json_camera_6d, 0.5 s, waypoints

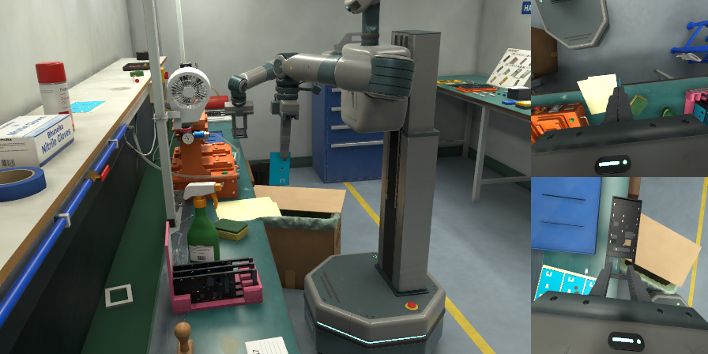R -120 -202 2265, 1 79 61, 100 -6 8, 35. L 56 -71 1434, -3 94 35, 15 35 -93, 0. Base. Camera 632, -3 -94 -33
{"right": {"position": [-0.120, -0.202, 2.265], "rotation": [-0.099, -0.604, 0.791, 0.995, -0.064, 0.075], "gripper": 0.035}, "left": {"position": [0.056, -0.071, 1.434], "rotation": [0.989, -0.019, 0.149, 0.146, 0.349, -0.926], "gripper": 0.000}, "base": [0.000, 0.000, 0.000]}

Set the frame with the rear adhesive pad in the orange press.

{"right": {"position": [-0.120, -0.202, 2.265], "rotation": [-0.099, -0.603, 0.791, 0.995, -0.064, 0.076], "gripper": 0.042}, "left": {"position": [0.056, -0.071, 1.433], "rotation": [0.989, -0.019, 0.149, 0.146, 0.348, -0.926], "gripper": 0.000}, "base": [-0.021, 0.008, -0.003]}
